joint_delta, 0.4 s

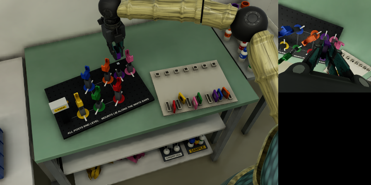R joints 116 13 68 69 120 87 51, 868 40 978, -1 -1 -100, -2 -100 1, 17. Torso joints 461. Camera 82 354 1849, 51 -27 -81, -49 -87 -1

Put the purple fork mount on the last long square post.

R486505492515489474509495
